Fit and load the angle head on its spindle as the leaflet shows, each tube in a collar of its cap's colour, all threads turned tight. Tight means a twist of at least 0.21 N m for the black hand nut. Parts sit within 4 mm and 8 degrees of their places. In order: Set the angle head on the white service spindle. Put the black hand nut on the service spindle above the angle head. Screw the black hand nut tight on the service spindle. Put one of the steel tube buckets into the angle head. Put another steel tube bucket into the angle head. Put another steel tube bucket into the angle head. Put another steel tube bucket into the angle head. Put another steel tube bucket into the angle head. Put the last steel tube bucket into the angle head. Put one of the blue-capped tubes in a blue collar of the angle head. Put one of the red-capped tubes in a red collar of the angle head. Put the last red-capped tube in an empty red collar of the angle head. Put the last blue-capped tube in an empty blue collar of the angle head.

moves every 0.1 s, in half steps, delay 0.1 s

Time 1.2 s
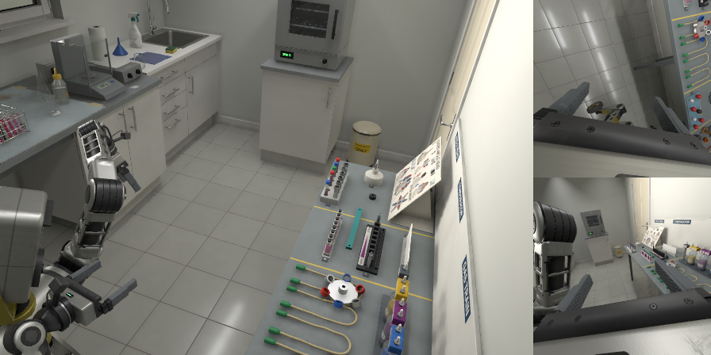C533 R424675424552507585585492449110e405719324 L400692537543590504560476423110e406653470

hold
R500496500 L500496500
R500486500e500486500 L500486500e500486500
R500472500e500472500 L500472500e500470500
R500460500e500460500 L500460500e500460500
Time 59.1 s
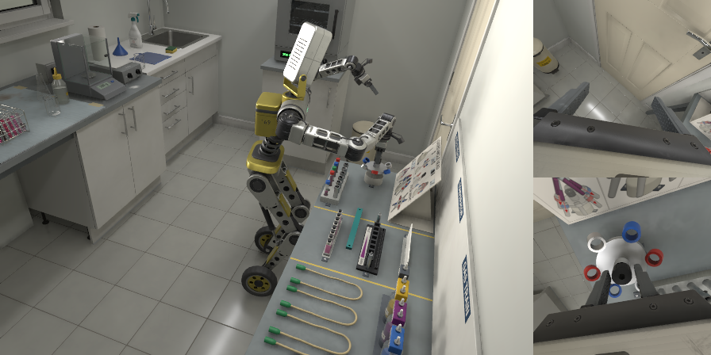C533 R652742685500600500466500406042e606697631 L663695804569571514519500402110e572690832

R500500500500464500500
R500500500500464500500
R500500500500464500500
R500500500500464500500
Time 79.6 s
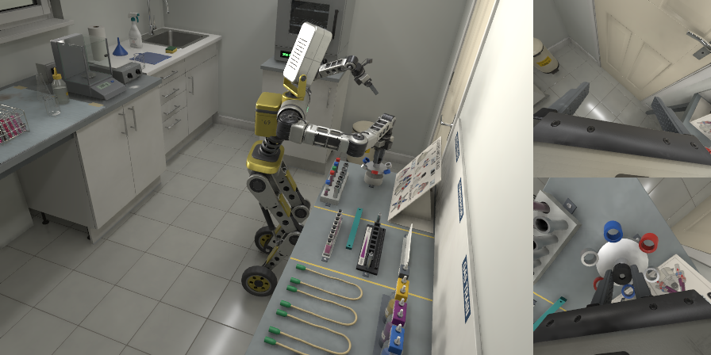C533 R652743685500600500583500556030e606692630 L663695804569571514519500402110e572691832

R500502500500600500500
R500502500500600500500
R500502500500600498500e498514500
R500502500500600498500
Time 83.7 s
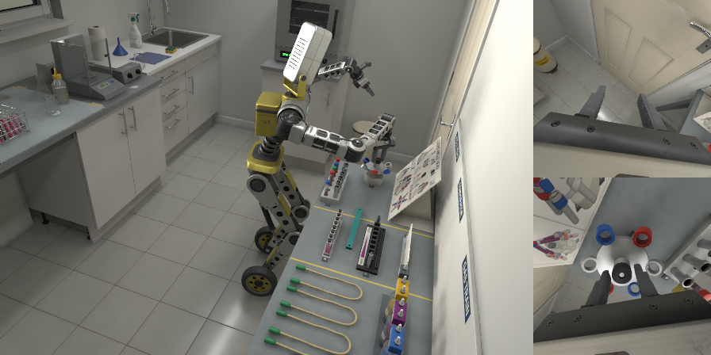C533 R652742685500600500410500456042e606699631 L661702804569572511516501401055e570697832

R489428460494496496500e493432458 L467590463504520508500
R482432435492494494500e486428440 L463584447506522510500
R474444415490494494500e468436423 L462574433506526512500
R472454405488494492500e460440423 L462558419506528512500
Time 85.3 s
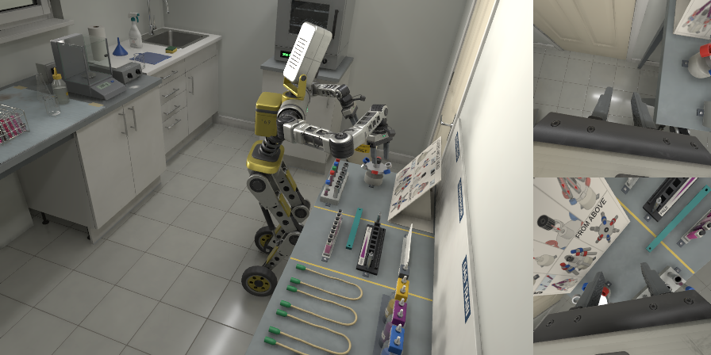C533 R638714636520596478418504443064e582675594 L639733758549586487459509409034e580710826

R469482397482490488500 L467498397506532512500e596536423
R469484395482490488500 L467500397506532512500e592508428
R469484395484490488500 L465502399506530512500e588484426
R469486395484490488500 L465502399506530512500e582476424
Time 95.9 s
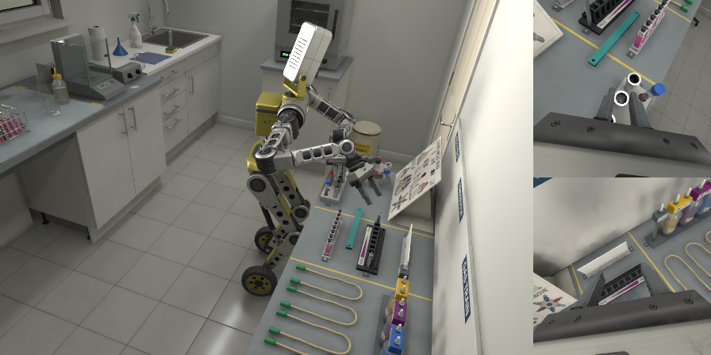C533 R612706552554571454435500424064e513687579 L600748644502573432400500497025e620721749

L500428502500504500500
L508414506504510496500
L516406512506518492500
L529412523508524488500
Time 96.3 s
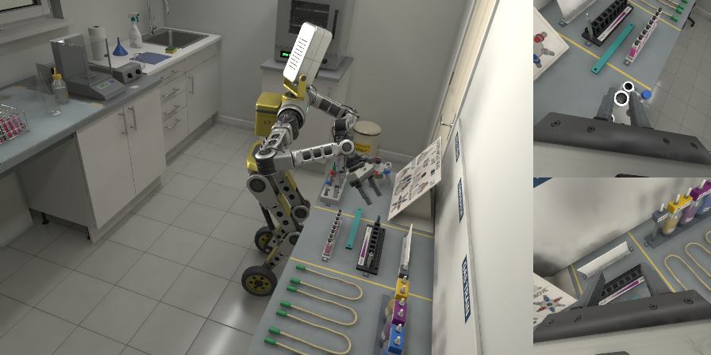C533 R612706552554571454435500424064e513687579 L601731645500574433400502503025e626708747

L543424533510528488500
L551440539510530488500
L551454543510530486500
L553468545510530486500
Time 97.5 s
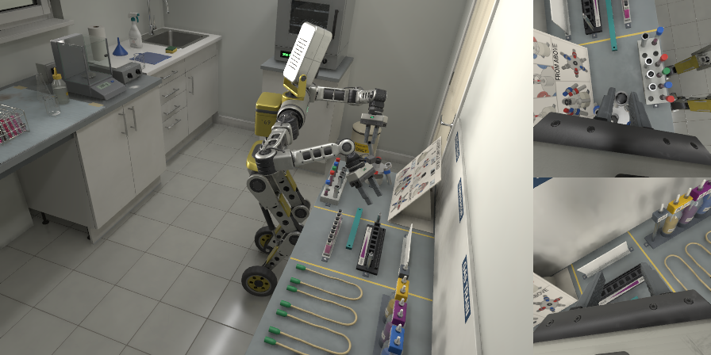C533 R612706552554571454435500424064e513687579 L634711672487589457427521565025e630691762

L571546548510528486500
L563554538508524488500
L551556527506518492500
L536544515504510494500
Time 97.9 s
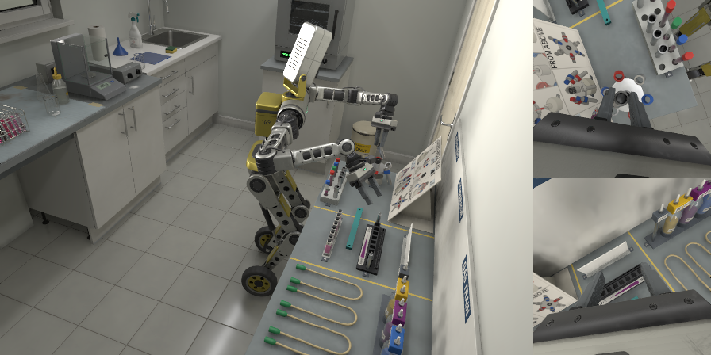C533 R612706552554571454435500424064e513687579 L649721683488593466444522580025e630692765

L520530507
L508514502502502498500
hold
hold
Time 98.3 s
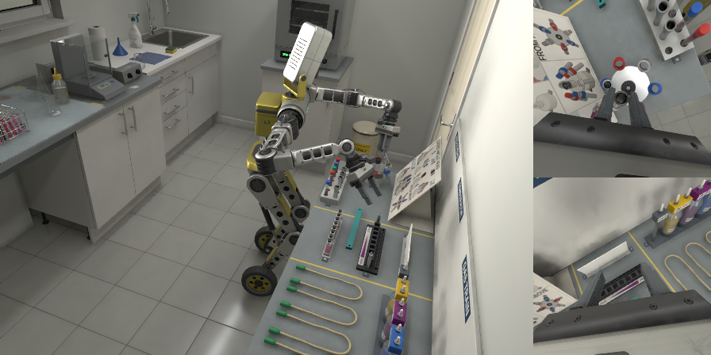C533 R612706552554571454435500424064e513687579 L655728685488594469449521583025e629695764

L500502498
L502504498
L506510500
L508514502
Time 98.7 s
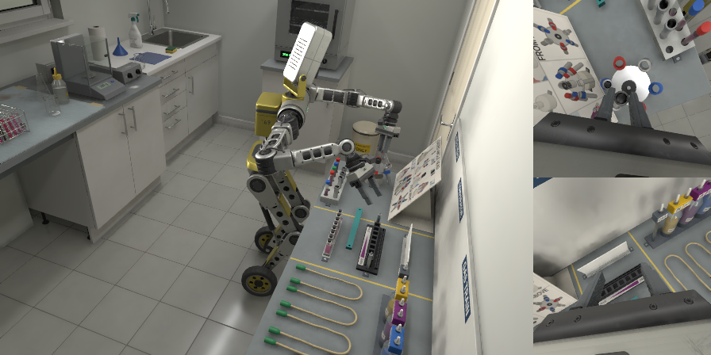C533 R612706552554571454435500424064e513687579 L655729685488594469449521583025e629695764

L512522502
L518530502
L522538505
L526544505
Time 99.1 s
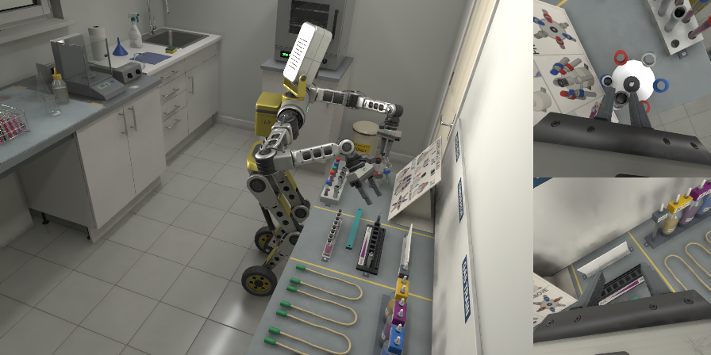C533 R612706552554571454435500424064e513687579 L658735685488594469449521583025e629697764

L526546505
L524542505500500498500
L518530502
L510520502
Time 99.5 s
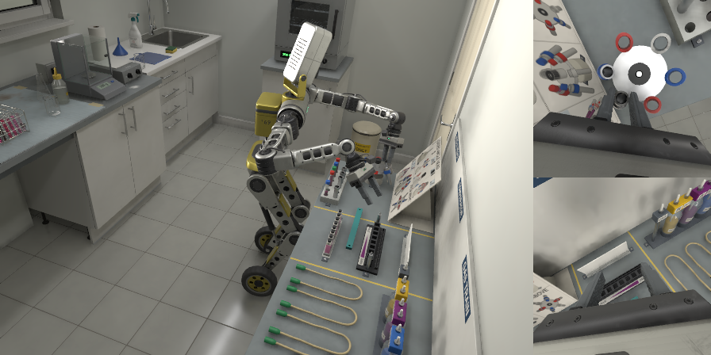C533 R612706552554571454435500424064e513687579 L664745686489594469449521583025e629701762

L506508500
L502502500
hold
hold
L500500500500500500510
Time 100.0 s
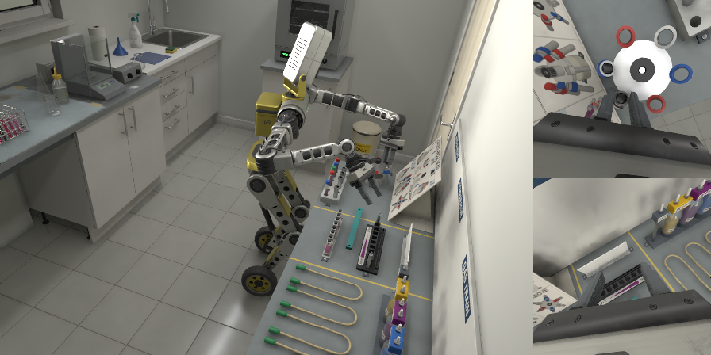C533 R612706552554571454435500424064e513687579 L665746686489594469449521583025e628701761

L500500500500500500508
hold
hold
L496494500
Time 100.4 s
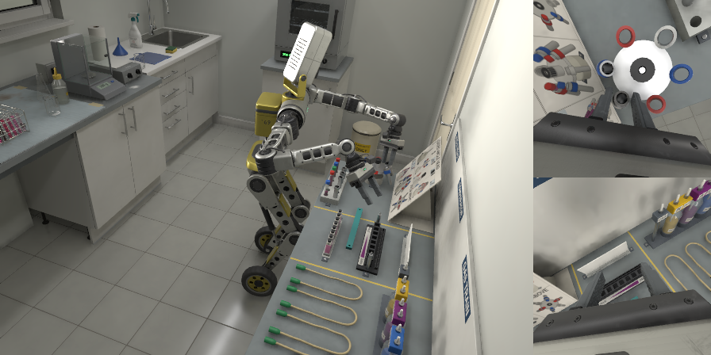C533 R612706552554571454435500424064e513687579 L665746686489594469449521583033e628701761

L490482498
L480462495500496500500
L466442493500494502500
L454440493500486504500
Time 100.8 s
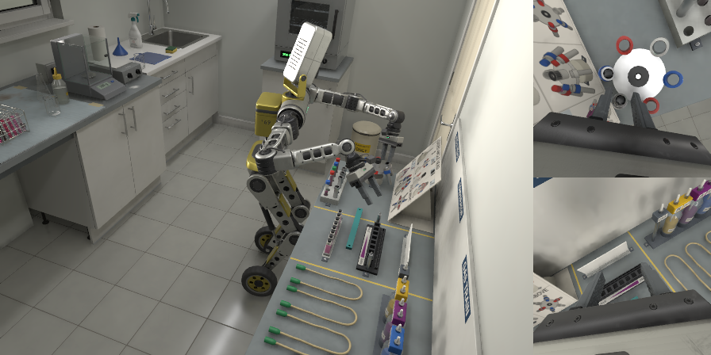C533 R612706552554571454435500424064e513687579 L660738685489594469447521582033e629698763

L448452493502474504500
L448470491502468506500
L452482491502466506500
L456490491502464506500
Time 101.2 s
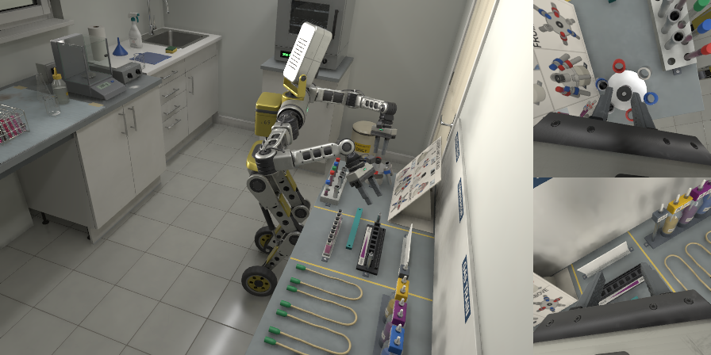C533 R612706552554571454435500424064e513687579 L649731684493594468429518568033e629696767

L456494491502464506500
L456498491502466506500
L460500491502466506500
L460502491502464506500
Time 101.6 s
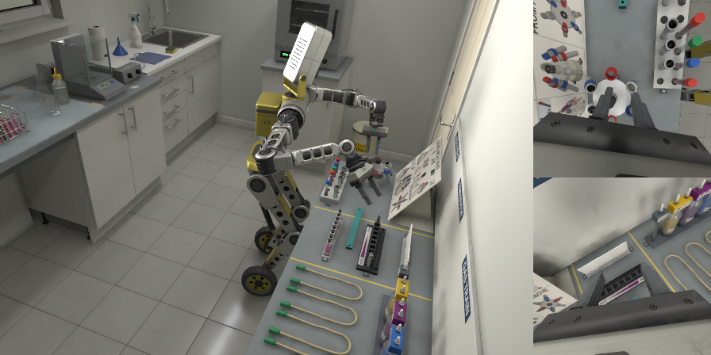C533 R612706552554571454435500424064e513687579 L641730682497595468415515550033e629696768

L460504491502464506500
L462506493504466508500
L462508493504466508500
L462508491502464506500
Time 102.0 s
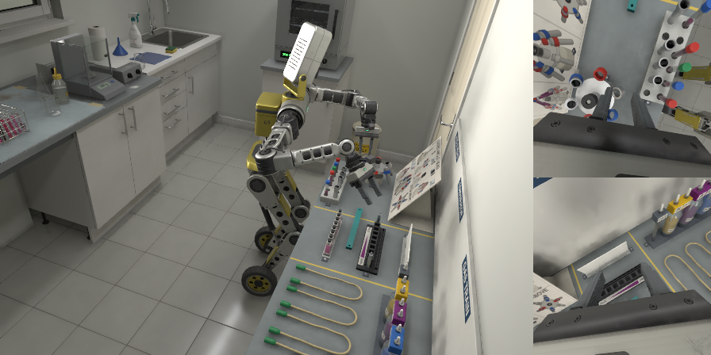C533 R612706552554571454435500424064e513687579 L632731680501595470404509526033e629697767

L462510493502464504500
L460512493502466506500
L460516491502466506500e499514480
L460518491502464506500e497520474
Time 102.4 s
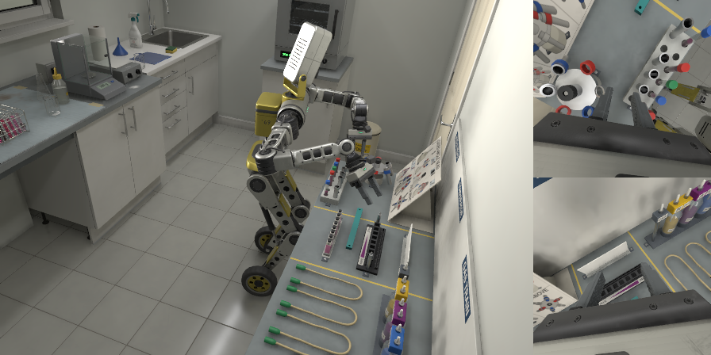C533 R612706552554571454435500424064e513687579 L623733678505596472400505499033e629698764

L458522491502464506500e497518474
L460530493502466506500
L462536493502468506500
L472536493502474504500
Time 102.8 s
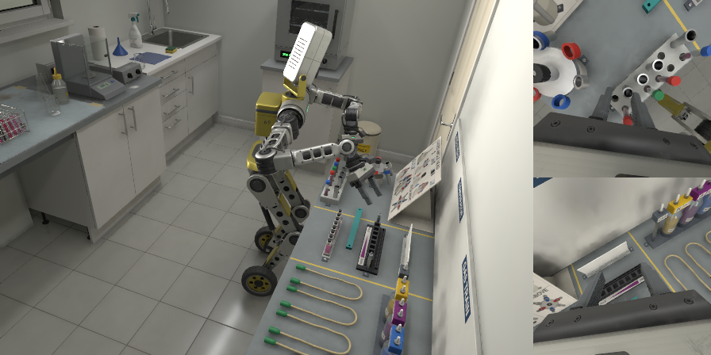C533 R612706552554571454435500424064e513687579 L614740676508597476405501470033e628703757

L482532496502484502500
L492522500502492502500
L498510500500498502500
hold
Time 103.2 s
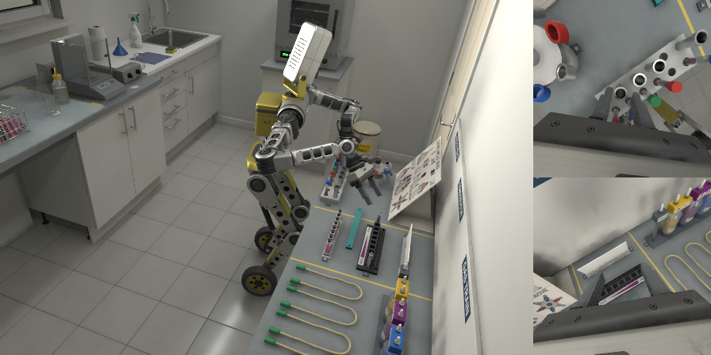C533 R612706552554571454435500424064e513687579 L611745676509597477407500462033e627706756

hold
hold
L500512502
L502522502
L502526502
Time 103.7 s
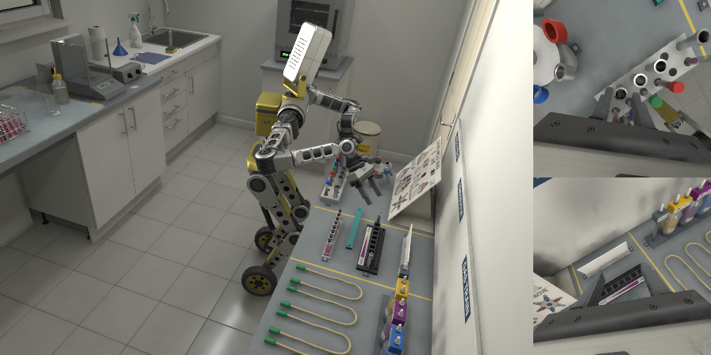C533 R612706552554571454435500424064e513687579 L611747676509597477407500463033e627707757

L500524500
L500514500
hold
hold
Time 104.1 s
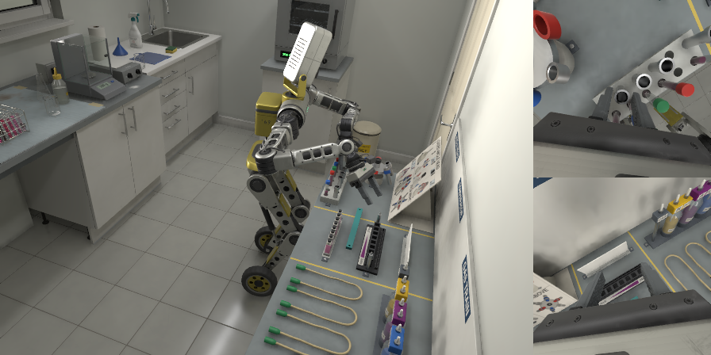C533 R612706552554571454435500424064e513687579 L611751676509597477407500463033e626709757

L500500500500500500485
hold
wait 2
L500496500
L500484500
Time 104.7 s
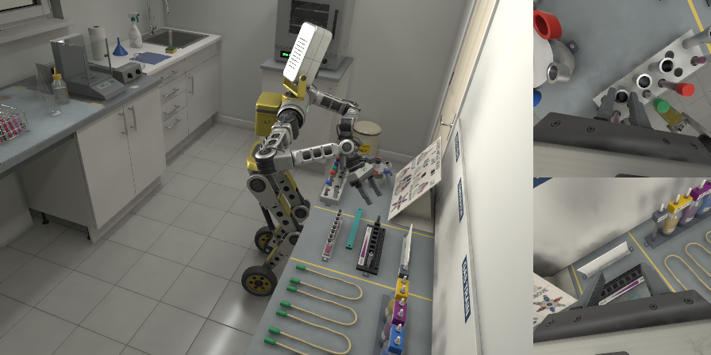C533 R612706552554571454435500424064e513687579 L612751676509597477407500463025e626709757

L500466500
L502442500498502500500
L506424504496508500500
L524426511488518500500
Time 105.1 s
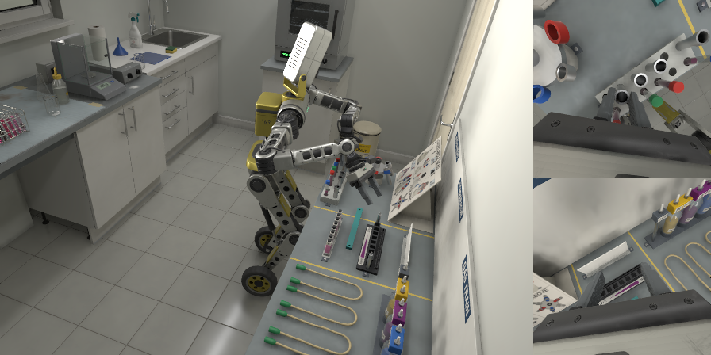C533 R612706552554571454435500424064e513687579 L612743676509597476407499463025e627705757

L540438513480526499500
L550454515478528499500
L552466513478530499500
L552476513478530499500
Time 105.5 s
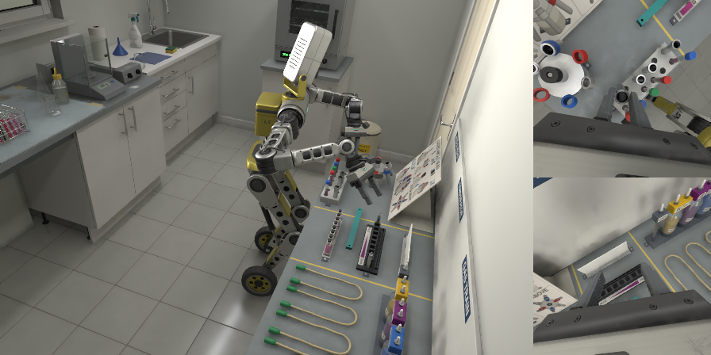C533 R612706553554571454435500424064e513687579 L619729679504593463402496480025e628701766

L554480513478530499500
L556484511478530499500
L556488509476530499500
L560492510476530497500
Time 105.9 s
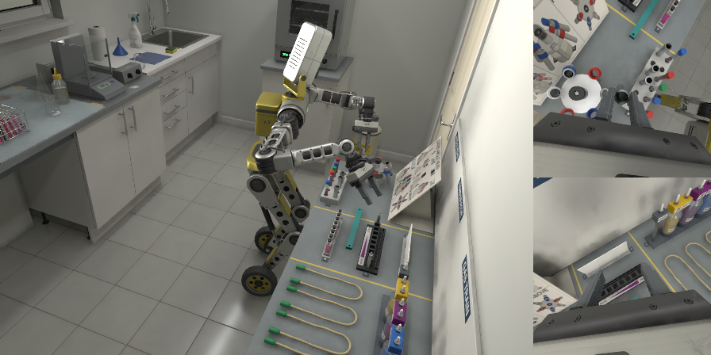C533 R612706552554571454435500424064e513687579 L633724682492584447400495507025e625705778

L564496508478530497500
L568504500480528499500
L562514492482524500500
L540522489488516498500
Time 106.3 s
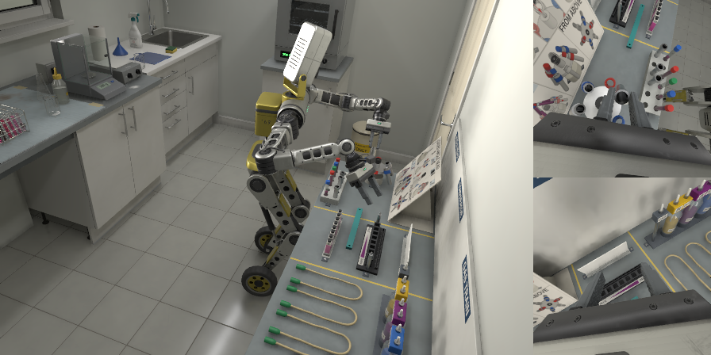C533 R612706552554571454435500424064e513687579 L647724683479575437404498529025e625708776

L514524488494508498500
R500500500 L502516492
hold
L500500500
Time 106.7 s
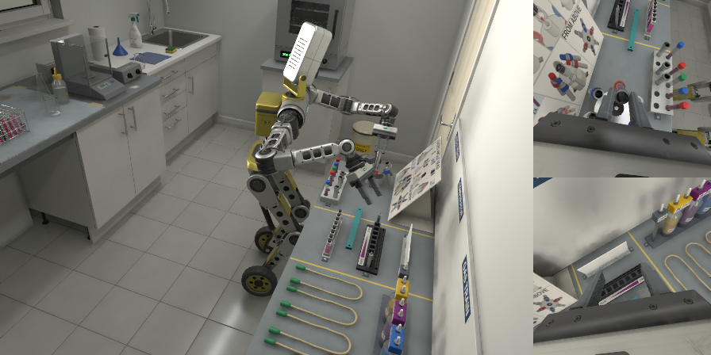C533 R612706552554571454435500424064e513687579 L651728681476572435406500534025e625710774

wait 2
L498502498
L498506496498500500500
L496510494
L496514492
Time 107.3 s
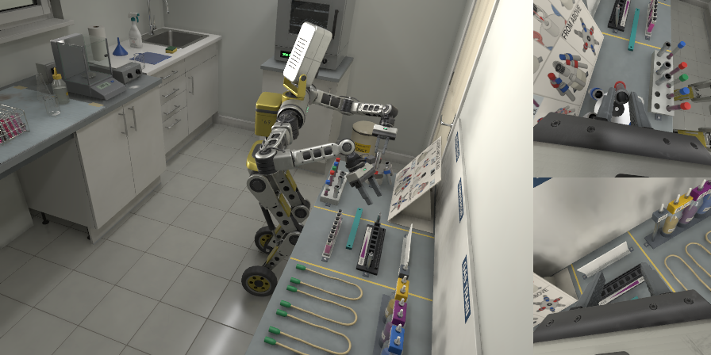C533 R612706552554571454435500424064e513687579 L650729680476572434406500534025e625710774

L496522488
L494530484
L493538480
L491544476
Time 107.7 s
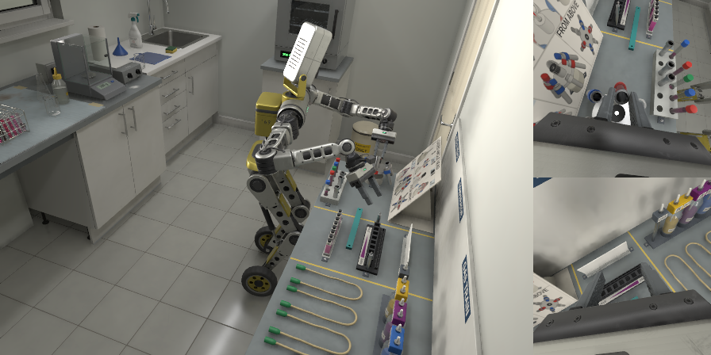C533 R612706552554571454435500424064e513687579 L649734678476572434406500534025e624713772

L491548476
L491542476
L494530484
L496518490
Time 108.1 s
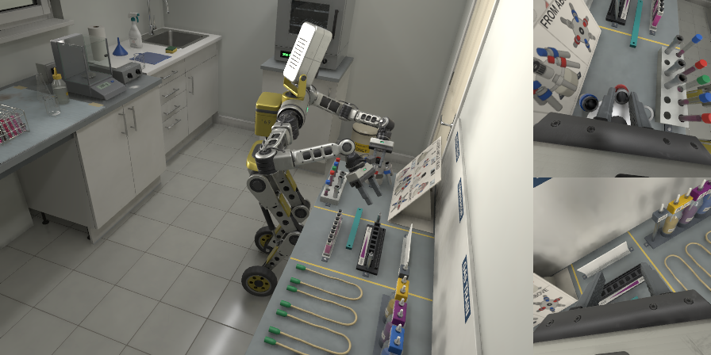C533 R612706552554571454435500424064e513687579 L647743672476571434406501534025e623717769

L498510496
hold
L500500500
hold
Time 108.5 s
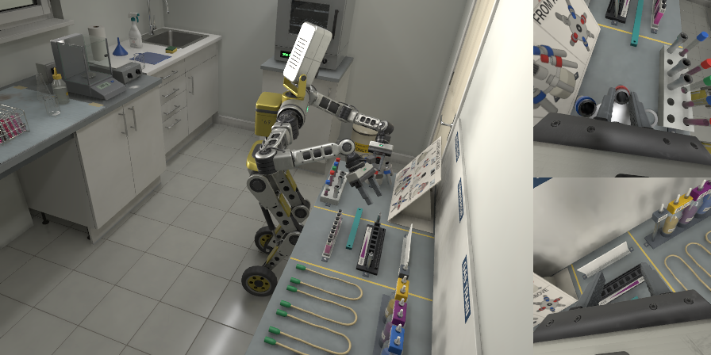C533 R612706552554571454435500424064e513687579 L647746671476571434406500534025e622718768

L500500500500500500510
L500500500500500500508
L500498500
L502486506
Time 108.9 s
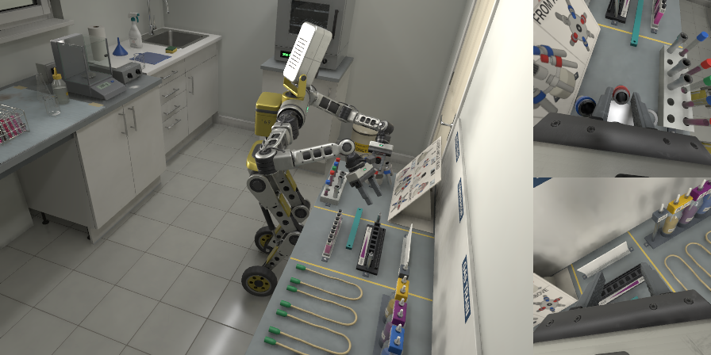C533 R612706552554571454435500424064e513687579 L647746671476571434406500534033e622718768

L502472512
L480458499
L453450479
L431460458502498500500
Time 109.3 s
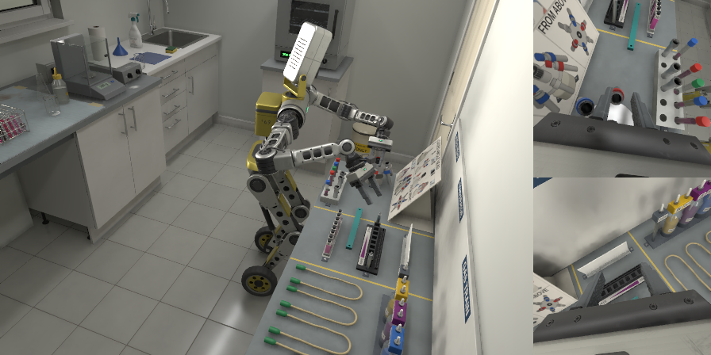C533 R612706553554571454435500424064e513687579 L644739671476571434406500534033e623716769

L418476442
L414486434500498500500
L414492432500496500500
L414498432500496500500
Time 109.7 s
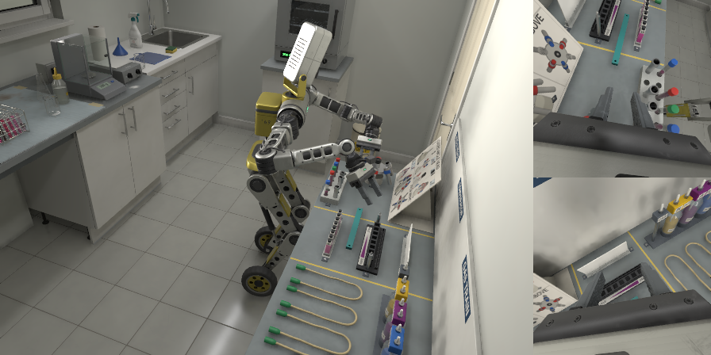C533 R612706552554571454435500424064e513687579 L624734656478572434405500532033e624715761

L414502432500496500500
L414508432
L416516436500498500500
L426528442500498500500
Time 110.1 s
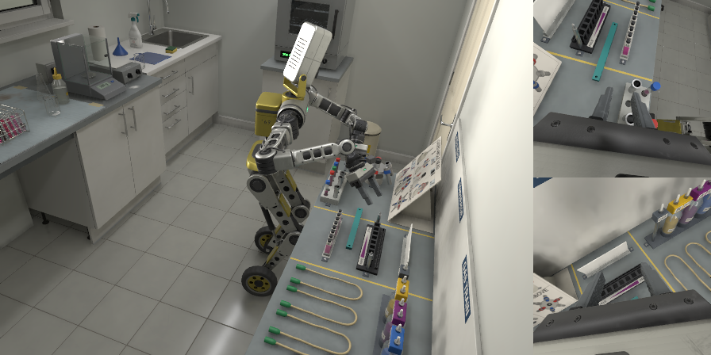C533 R612706552554571454435500424064e513687579 L607735643479572434405500530033e623716750

L439536452500498500500
L463536469
L484532486
L496518496
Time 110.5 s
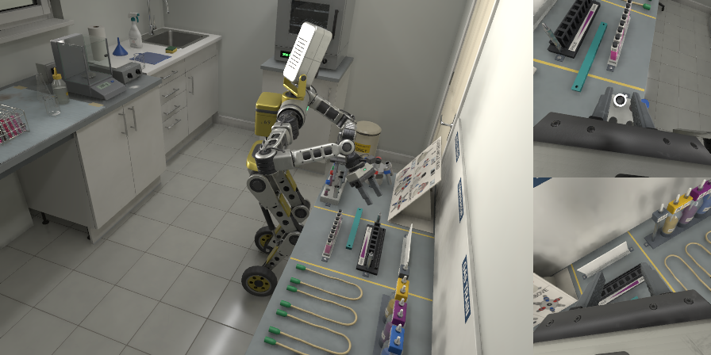C533 R612706552554571454435500424064e513687579 L596742634480572434404500529033e619719740

hold
L500500502
hold
L500502500
L500512500
L500520502502498502500
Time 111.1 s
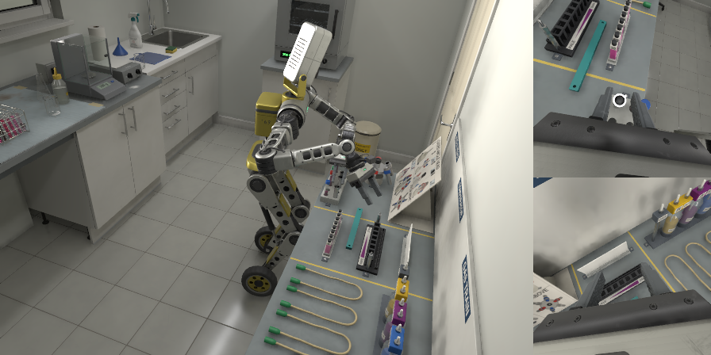C533 R612706552554571454435500424064e513687579 L595744634480572434404500529033e619720740

L502524502
L500524500500500500500
L500514500
L500504500
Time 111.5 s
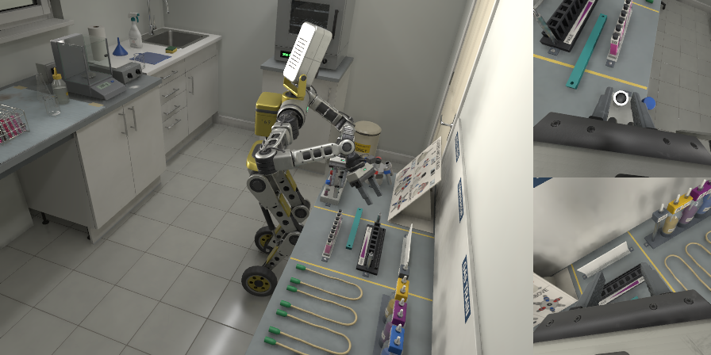C533 R612706552554571454435500424064e513687579 L595749634480573434404499528033e618722740

hold
L500500500500500500485
hold
hold
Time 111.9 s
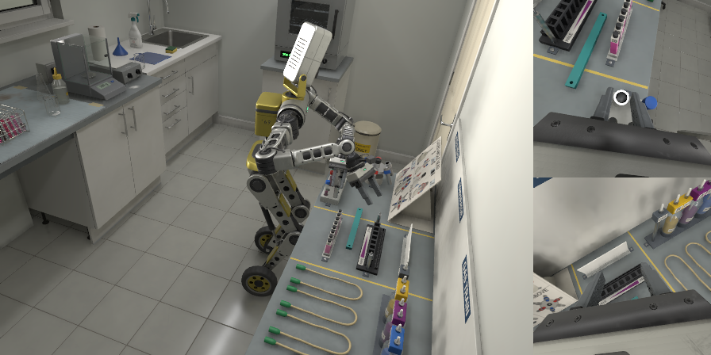C533 R612706552554571454435500424064e513687579 L595750634480573434404500528025e617723741

hold
L500492500
L500478500
L500458500e504488492
L502436500
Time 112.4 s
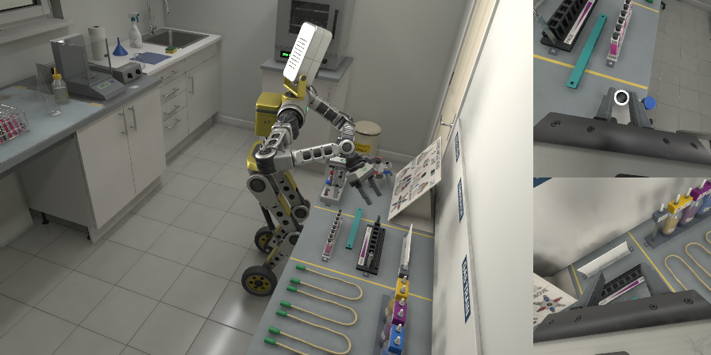C533 R612706552554571454435500424064e513687579 L595747634480573434404499528025e618722740

L514424510502498498500
L535422525506494496500
L555426537510492494500
L563430546512490492500
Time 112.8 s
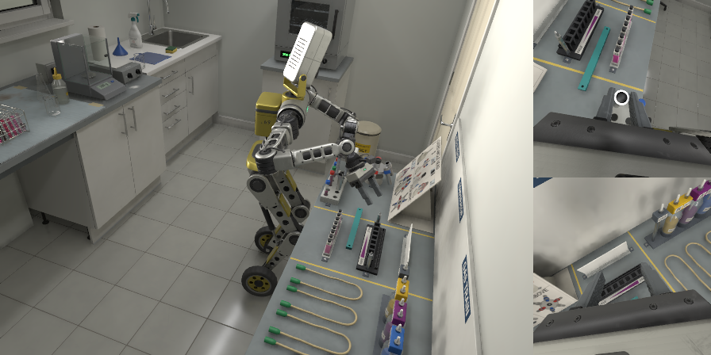C533 R612706552554571454435500424064e513687579 L599732637483574435403500526025e622714740

L567438550514488490500
L571446552516488490500
L575452556518486490500
L578458560518486488500
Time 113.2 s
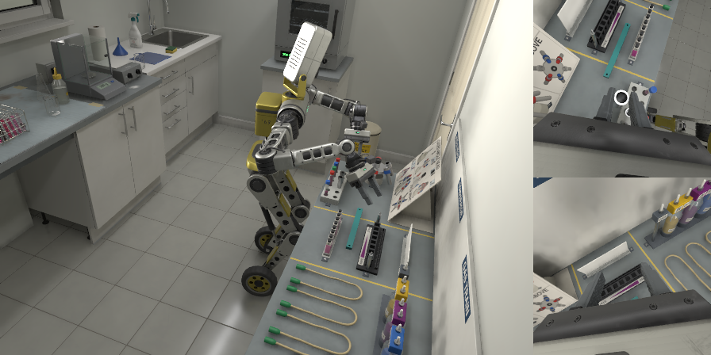C533 R612706552554571454435500424064e513687579 L616717649495583444402505517025e628698746

L580468564518486488500
L580478566520484489500
L580490570520484489500
L578506572518486488500
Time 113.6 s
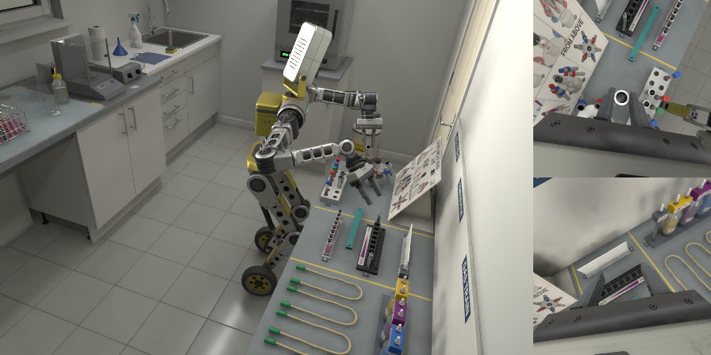C533 R612706552554571454435500424064e513687579 L631710662506589455401511508025e629691752

L572526572516488490500
L564542570514488492500
L550556563512490492500
L537564553508494494500
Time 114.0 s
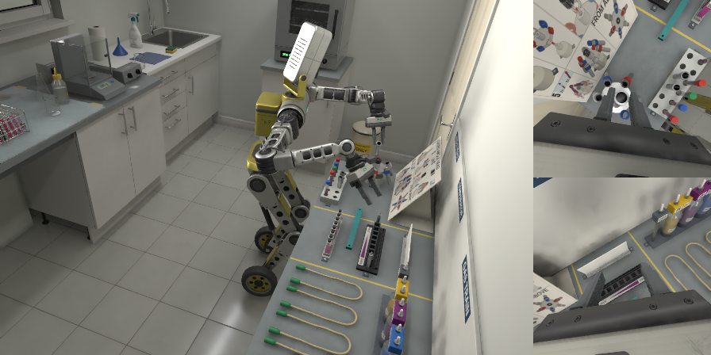C533 R612706552554571454435500424064e513687579 L648715678517593468402518500025e630690762

L523556539506496496500
L511540524
L504522512502498498500
L502510504
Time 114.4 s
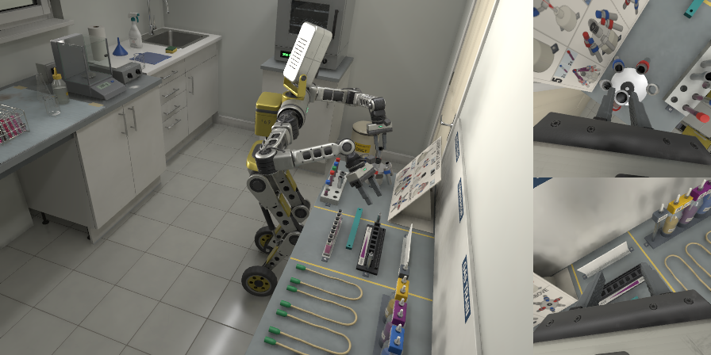C533 R612706552554571454435500424064e513687579 L653727687521594473402521497025e629695770

hold
hold
hold
L500500502
L502502504
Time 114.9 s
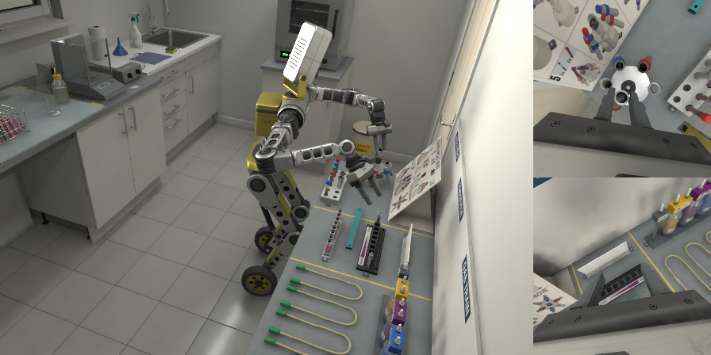C533 R612706552554571454435500424064e513687579 L654729687521594473402521497025e629696770

L502508506
L502514508
L504522512
L506530516
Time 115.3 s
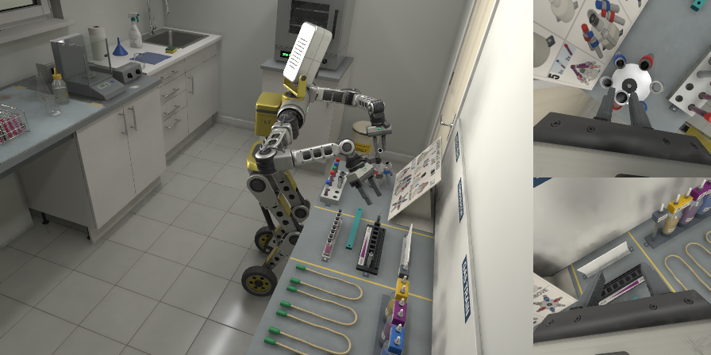C533 R612706552554571454435500424064e513687579 L654731689521594473402521497025e628697772

L507538520
L509544524
L509546526500500502500
L509542524
